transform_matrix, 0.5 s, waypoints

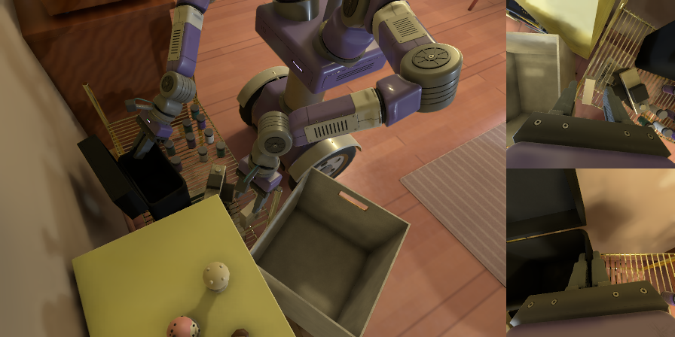R 688 103 575, 71 12 -70, 17 -99 0, 12. L 488 394 602, 26 8 -96, 30 -95 0, 49. Camera 676 674 1287, -30 -44 -85, -87 49 6
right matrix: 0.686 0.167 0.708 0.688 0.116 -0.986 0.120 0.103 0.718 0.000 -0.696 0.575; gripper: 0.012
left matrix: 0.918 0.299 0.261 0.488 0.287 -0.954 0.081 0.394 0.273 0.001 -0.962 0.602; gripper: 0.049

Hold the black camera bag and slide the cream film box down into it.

right matrix: 0.687 0.165 0.708 0.688 0.115 -0.986 0.118 0.103 0.717 0.001 -0.697 0.575; gripper: 0.008
left matrix: 0.917 0.300 0.262 0.487 0.288 -0.954 0.082 0.396 0.275 0.000 -0.961 0.576
